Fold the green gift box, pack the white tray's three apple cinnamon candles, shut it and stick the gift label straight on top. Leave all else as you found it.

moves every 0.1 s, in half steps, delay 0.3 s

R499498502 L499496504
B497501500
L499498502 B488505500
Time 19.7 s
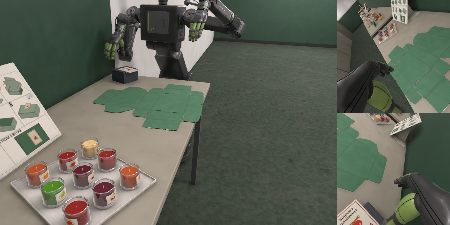C525 R425577612500600500459500409096t515488623i521606624m504606625r487607622l472604602e425588679 L535544588500600499540501592096t515512623i521394624m504394625r487393622l472396602e601538640

B477511500
B466516500
B456520500
B448523500
R499498504 B443525500
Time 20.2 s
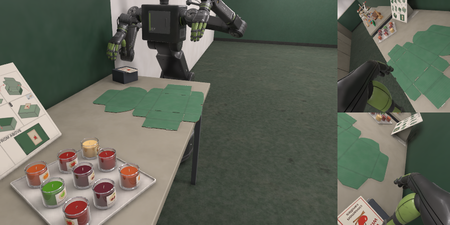C525 R431577618500600500459500409096t515488623i521606624m504606625r487607622l472604602e433588686 L541544594500600500540500592096t515512623i521394624m504394625r487393622l472396602e608537647

B441526500
L496498501 B442526500
B444525500
B448523500
B455520500
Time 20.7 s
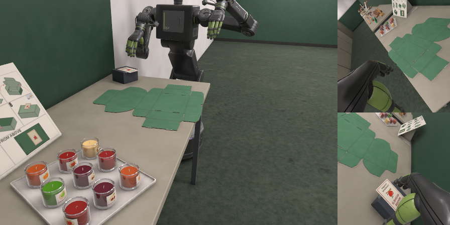C525 R457577640500600500459500409096t515488623i521606624m504606625r487607622l472604602e457588708 L567544617500600499540501592096t515512623i521394624m504394625r487393622l472396602e632538669

B464516500
B474512500
B486507500
hold
B500502498
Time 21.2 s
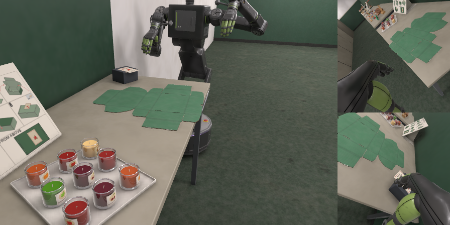C525 R475576657500600499459499409096t515488623i521606624m504606625r487607622l472604602e475588724 L585544634499600499540501592096t515512623i521394624m504394625r487393622l472396602e650538685

B500504496
B500508493
B499511492
B499515490
B499517487
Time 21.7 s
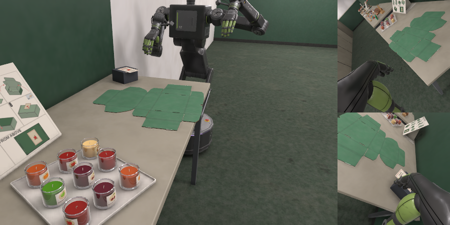C525 R475577657500600500458500409096t515488623i521606624m504606625r487607622l472604602e477588725 L585544632500600500541501591096t515512623i521394624m504394625r487393622l472396602e652538684

B499520485
B499522483
B499525481
B499527479
B498530477
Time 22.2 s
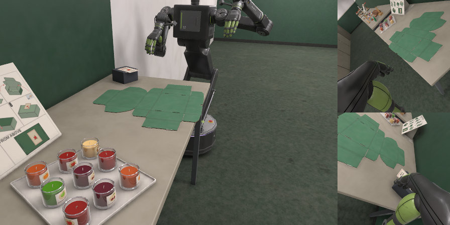C525 R480577657500600500453500412096t515488623i521606624m504606625r487607622l472604602e485588724 L588544627500600500545501589096t515512623i521394624m504394625r487393622l472396602e657538675

B498533475
B499536473
B499538472
B499540470
B498542468
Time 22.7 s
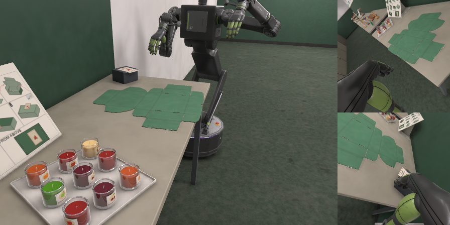C525 R486577657500600500445500416096t515488623i521606624m504606625r487607622l472604602e497588723 L591544617500600499553501585096t515512623i521394624m504394625r487393622l472396602e664538658

B499544466
B499546465
B499549463
B498551461
B498552460
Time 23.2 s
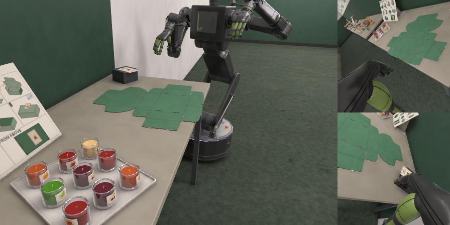C525 R495577655500600500436500423096t515488623i521606624m504606625r487607622l472604602e514588719 L594544602500600500563501577096t515512623i521394624m504394625r487393622l472396602e672538635

B499554459
B499556458
B499557457
B499558456
B499560454
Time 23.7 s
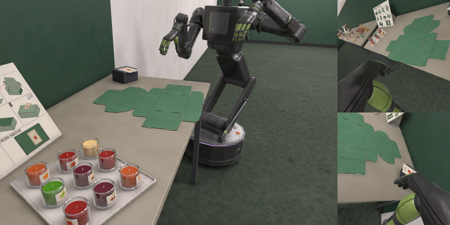C525 R505577651500600500425500434096t515488623i521606624m504606625r487607622l472604602e534588712 L596544584499600500574501567096t515512623i521394624m504394625r487393622l472396602e677538604

B498561453
B498562453
B499563453
B499564452
B499564451
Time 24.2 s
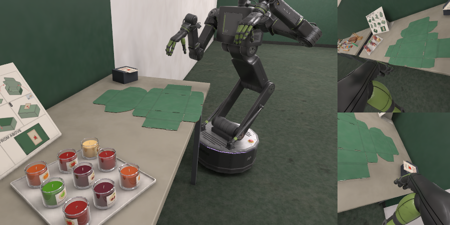C525 R516577645500600500415500448096t515488623i521606624m504606625r487607622l472604602e554588700 L594544563499600500585501553096t515512623i521394624m504394625r487393622l472396602e677538569

B499565450
B499566450
B499566450
B499566450
B499566450
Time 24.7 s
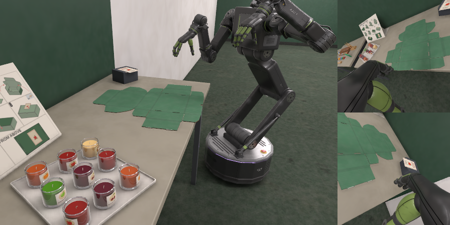C525 R526577636500600500406500465096t515488623i521606624m504606625r487607622l472604602e574588683 L588544542499600500593501537096t515512623i521394624m504394625r487393622l472396602e671538532

B499566450
B499565451
B499565451
B499565451
B499564451
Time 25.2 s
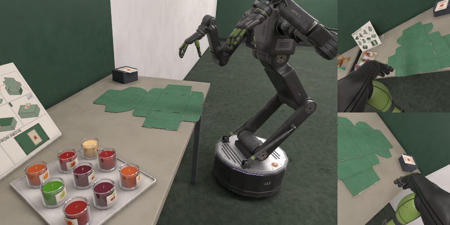C525 R535577625500600500402500483096t515488623i521606624m504606625r487607622l472604602e591588663 L578544521499600500598501519096t515512623i521394624m504394625r487393622l472396602e658538496

B499563452
B499563452
B499562453
B499560454
B498559455
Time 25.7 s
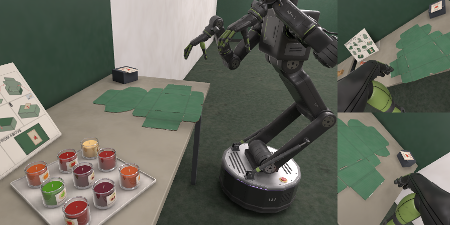C525 R541577614500600500400500501096t515488623i521606624m504606625r487607622l472604602e603588641 L564544504499600500600501501096t515512623i521394624m504394625r487393622l472396602e638538464

B498558456
B499557457
B499555458
B499553460
B499551461
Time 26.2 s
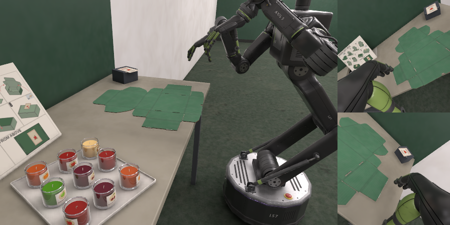C525 R545577602500600500402500518096t515488623i521606624m504606625r487607622l472604602e611588618 L550544490499600500599501484096t515512623i521394624m504394625r487393622l472396602e616538439

B499550462
B498548464
B498546466
B498543467
B499541468
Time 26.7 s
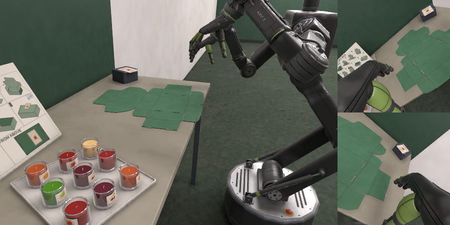C525 R547577592500600500405500532096t515488623i521606624m504606625r487607622l472604602e614588598 L535544480500600500595501469096t515512623i521394624m504394625r487393622l472396602e593538420

B499539470
B499537472
B499535474
B499532476
B498529478
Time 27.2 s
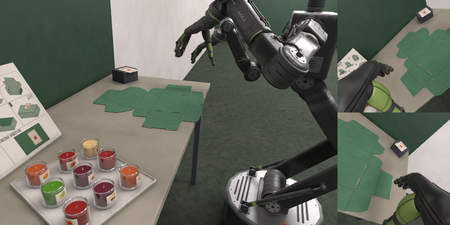C525 R547577584500600500410500543096t515488623i521606624m504606625r487607622l472604602e615588582 L522544474500600500591501459096t515512623i521394624m504394625r487393622l472396602e573538407

B498526480
B499524482
B500521484
B499518486
B499516488
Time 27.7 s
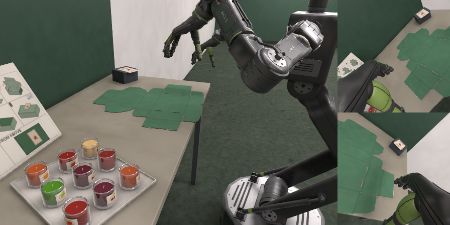C525 R547577577500600500413500550096t515488623i521606624m504606625r487607622l472604602e614588570 L513544470500600500587501451096t515512623i521394624m504394625r487393622l472396602e558538400

B499513490
B500510492
B500507495
B500504497
hold
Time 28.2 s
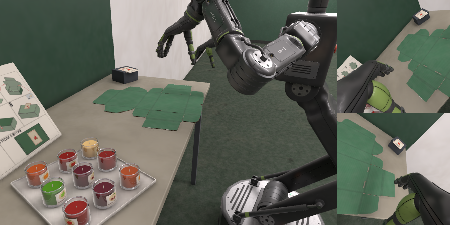C525 R546577575500600500415500553096t515488623i521606624m504606625r487607622l472604602e613588565 L508544469500600501585501448096t515512623i521394624m504394625r487393622l472396602e551538397

hold
hold
hold
hold
R502496501 L502496501
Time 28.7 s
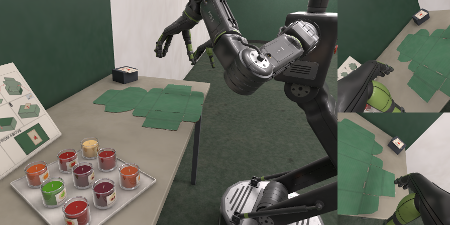C525 R546577574500600500416500554096t515488623i521606624m504606625r487607622l472604602e613588564 L507544469500600500585501447096t515512623i521394624m504394625r487393622l472396602e549538396

R504484501e500486500 L504484501e500486500
R504470501e500470500 L504468501e501470498
R502460501e501460498 L503458503e502458499
R502464501e501464498 L503462503e502462499
R502474501e501476498 L502474501e501474498
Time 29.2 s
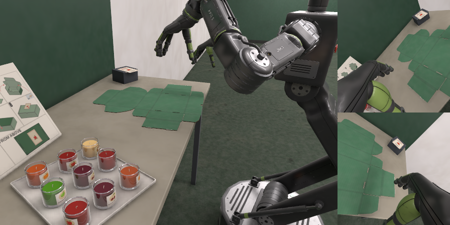C525 R546573574500600500416500554096t515488623i521606624m504606625r487607622l472604602e613585564 L507541468500600500585501447096t515512623i521394624m504394625r487393622l472396602e549535396

R504490501
hold
L504496501
hold
hold
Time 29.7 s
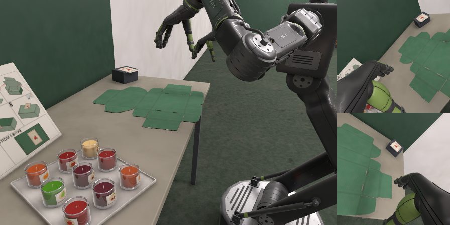C525 R546569574500600500416500554096t515488623i521606624m504606625r487607622l472604602e613579564 L507536469500600500585500447096t515512623i521394624m504394625r487393622l472396602e549529396

Lt504498501i500498499
Lt531479502i501490496m500493499r500498499
Lt555449491i503474485m500482496r499488496l498496498
Lt553423471i505467477m500469489r497480491l494491493
Lt518413455i505473478m500464480r496469480l491485487
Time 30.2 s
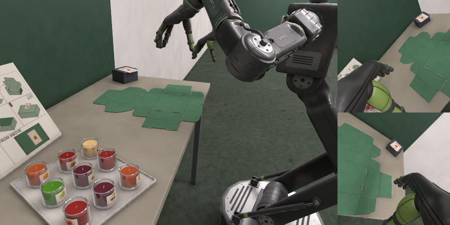C525 R546568574500600500416500554096t515488623i521606624m504606625r487607622l472604602e613580564 L507535469500600500585501447096t525507625i521393624m504392625r487393621l472396602e549529396

Lt488434461i503483483m500477485l491485485
Lt479465479i501493492m500489491r498487489
Lt485487493i500497496m501495495r499494494
Lt491495498m501496496l498497496
Li500499499m500497497
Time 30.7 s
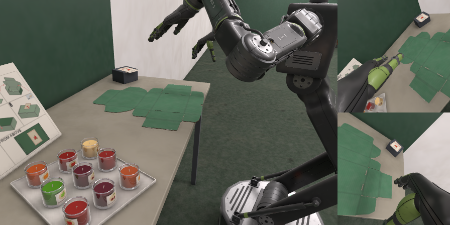C525 R546568574500600500416500554096t515488623i521606624m504606625r487607622l472604602e613580564 L507535469500600500585501447032t564402577i527358599m504351606r483359601l462381590e549530396

L498506506
L492520514499502502500e492524512
L485538523501502502500t500499499i500498497e489544522
L481556530i500499498e492562525
L479572535503502503500i500499499e496574532
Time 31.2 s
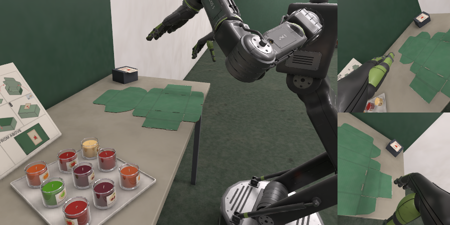C525 R546568574500600500416500554096t515488623i521606624m504606625r487607622l472604602e613580564 L506538470499600500585501447029t555397575i526358599m504347602r483355598l461380589e548532397

L481586540503500503500i500499499e503588539
L486598540503498503500e514600544
L493606536501496502500i500499498e530606547
L501610530500494500500e542604546
L512608522500490500500i500499499e556598544
